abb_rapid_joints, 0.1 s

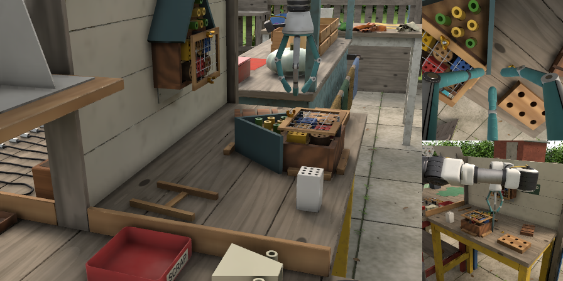R joints 60 84 -59 111 -93 93 -45, 394 -401 1005, -1 -1 -100, -31 -95 1, 32, tips 0 -23 199, 19 11 199, -19 11 199. Torso joints 420. Base. Camera 738 821 1310, -9 -94 -34, -99 10 -2
MoveAbsJ [60.5,83.7,-59.1,111.2,-93.1,92.6,-45.2], vmax, fine, tool0;
g_MoveTo 31.8;
Set_thumb [0.0,-22.8,199.4];
Set_index [19.1,11.3,199.1];
Set_middle [-19.1,10.8,199.2];
Set_torso [420.2];
Set_base [0.0,0.0,0.0];

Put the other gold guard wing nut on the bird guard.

MoveAbsJ [58.5,89.3,-59.1,109.5,-91.1,89.5,-86.6], vmax, fine, tool0;
g_MoveTo 31.9;
Set_thumb [0.0,-23.0,199.5];
Set_index [18.9,11.1,199.0];
Set_middle [-18.6,10.7,199.5];
Set_base [0.0,0.2,0.0];
